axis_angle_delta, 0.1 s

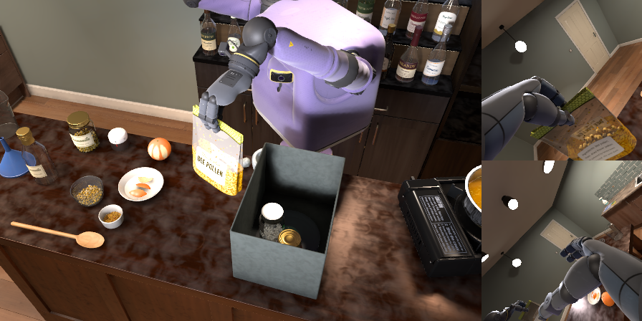R 369 -115 510, 37 93 10, 93 -36 -5, 83, tips 17 -11 104, 26 92 107, 7 92 107. L 632 460 423, 26 11 -96, -86 -43 -28, 0, tips 20 -29 108, 26 -44 108, 7 -44 108. Camera 891 1082 988, -32 -63 -71, -88 48 -3

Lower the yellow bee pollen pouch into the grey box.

right position: 0.0 0.1 0.0; rotation: 0.06 -0.97 -0.24 0.1
left position: -5.3 0.8 1.5; rotation: -0.42 0.67 0.61 4.1; thumb: -0.2 -2.2 -0.7; index: 0.0 1.2 -0.6; middle: 0.0 0.8 -0.4
